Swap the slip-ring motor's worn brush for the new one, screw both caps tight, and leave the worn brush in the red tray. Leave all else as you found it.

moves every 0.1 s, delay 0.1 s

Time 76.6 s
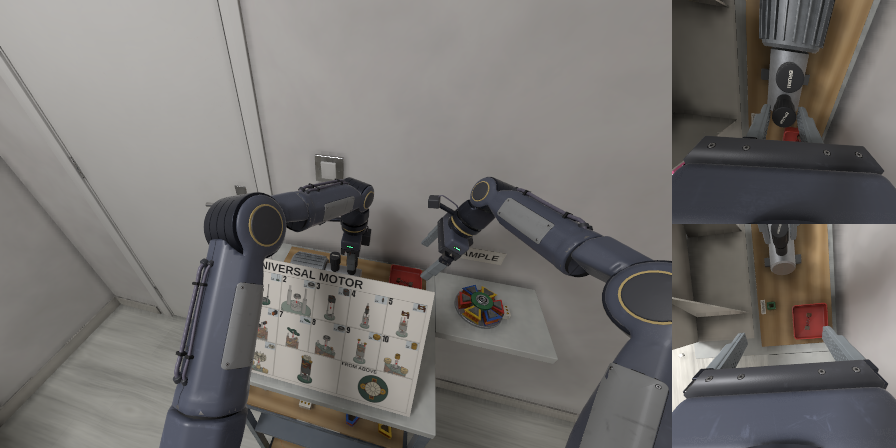C540 R558641376459591510524501597110e594574294 L513658388500600500500500600038e469572328

L500499499500446500500
L500499499500446500500
L499499499499445500500
L499499499500446500500
L499500499500446500500
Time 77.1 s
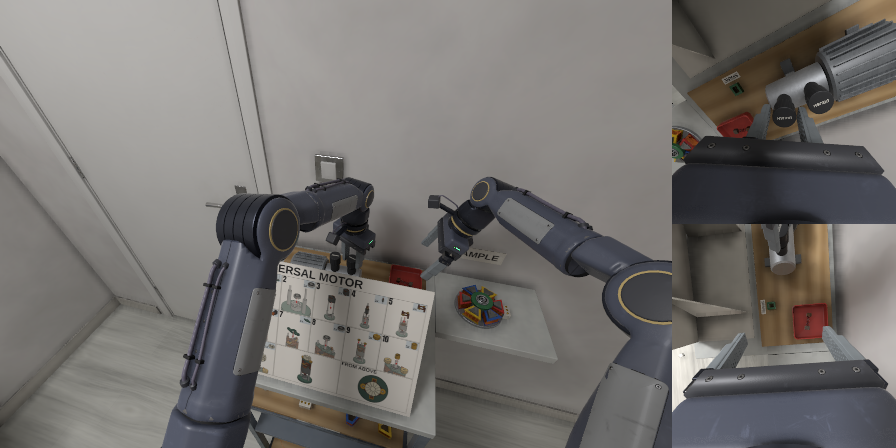C540 R558641376459591510524501597110e594574294 L513658388500600500416500554038e475571325

L500500499500445500500
L500499499500446500500
L500499498500446500500
L499499498500445500500
L499500499500445500500
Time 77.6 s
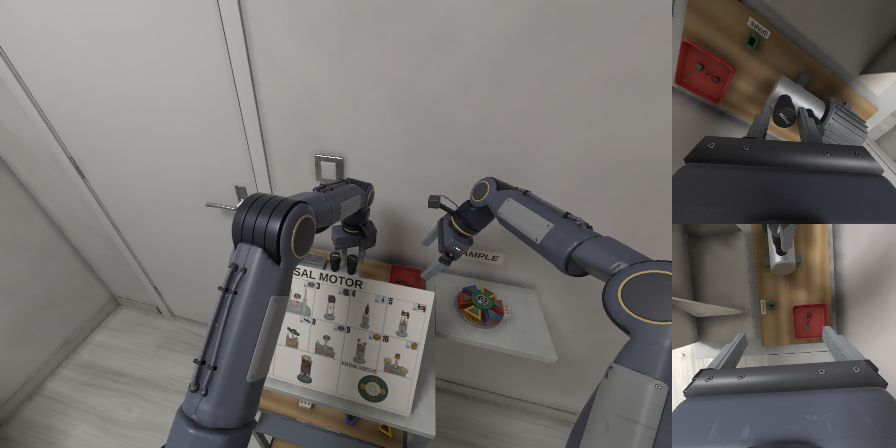C540 R558641376459591510524501597110e594574294 L513658388500600500410500457038e481569322

L499499499500445500500
L499499499500445500500
L500499499500446500500
L500500499500446500500
L499499499500446500500
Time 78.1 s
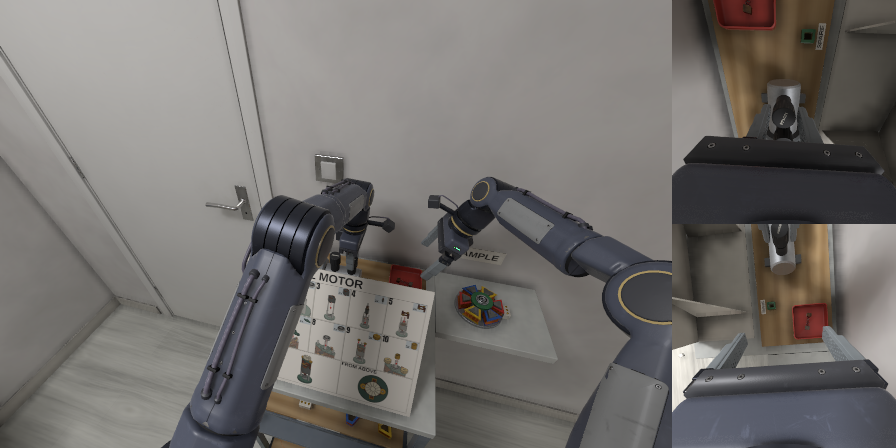C540 R558641376459591510524501597110e594574294 L513658388500600500489500401038e488570319

L499499499500447500500
L499499499500446500500
L500499499500446500500
L499499499501447500500
L500500499501454500500
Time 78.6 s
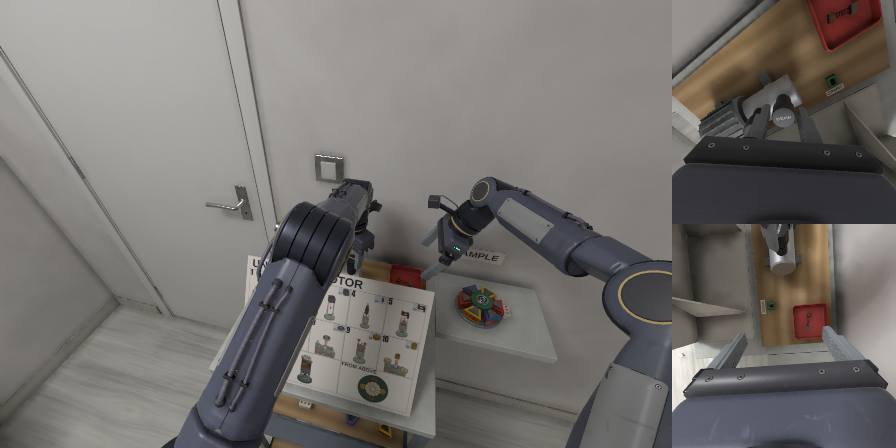C540 R558641376459591510524501597110e594574294 L513658388500600500577500436038e495571317

L499500499500464500500
L499499499500480500500
hold
hold
L499500499500500500462
